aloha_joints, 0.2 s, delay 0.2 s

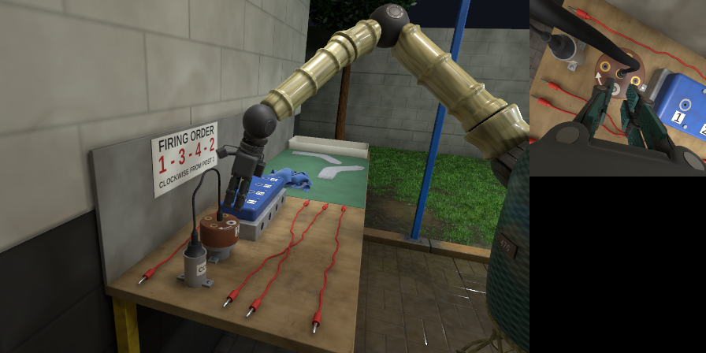R joints 137 25 30 104 -64 -44 52, 797 -172 177, 26 -1 -97, 0 -100 1, 23. Torso joints 587. Camera 597 643 520, 14 -94 -31, -99 -16 5
[2.388, 0.431, 0.527, 1.820, -1.109, -0.769, 0.912, 0.20, 0.587]

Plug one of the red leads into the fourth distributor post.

[2.457, 0.532, 0.523, 1.872, -1.013, -0.831, 0.933, 0.29, 0.586]
